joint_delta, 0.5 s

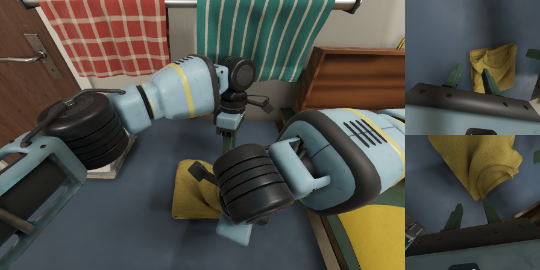R joints 122 21 -92 131 80 -96 40, 357 -60 858, 19 -7 -98, 92 -33 20, 46. L joints 117 -5 -84 54 97 -99 -51, 536 -57 860, -27 -4 -96, -91 35 24, 46. Torso joints 339. Base. Head 3 46. Camera 217 4 1241, 70 4 -72, 5 -100 0

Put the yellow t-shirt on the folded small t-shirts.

R477538523500500513642503 L509477478496500490345503 T499
